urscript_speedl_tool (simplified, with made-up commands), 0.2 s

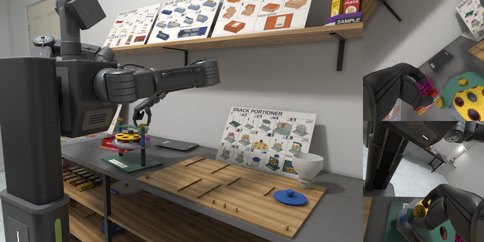R -176 211 1179, 0 100 0, -99 0 -15, 23, tips 12 15 104, 12 63 105, 5 37 62, -8 34 55, -18 33 50. L -286 88 1317, 0 100 0, -52 0 -86, 32, tips 12 -17 105, 20 -62 106, 5 -61 105, -8 -34 55, -18 -33 50. Base. Camera 420, 0 16 99, 100 -1 0

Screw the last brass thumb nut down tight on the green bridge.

right: speedl(in_tool([-0.002, 0.001, 0.000, -0.01, 0.00, -0.03]), a=5)
right: rq_move(184)
right: set_thumb([0.000, 0.000, 0.000])
right: set_index([0.000, 0.000, 0.000])
right: set_middle([0.000, 0.000, 0.000])
right: set_ring([0.000, 0.000, 0.000])
right: set_little([0.000, 0.000, 0.000])
left: speedl(in_tool([0.000, 0.000, 0.000, 0.00, 0.00, 0.00]), a=5)
left: rq_move(153)
left: set_thumb([0.000, 0.000, 0.000])
left: set_index([0.000, 0.000, 0.000])
left: set_middle([0.000, 0.000, 0.000])
left: set_ring([0.000, 0.000, 0.000])
left: set_little([0.000, 0.000, 0.000])
set_base([0.000, 0.000, 0.00])
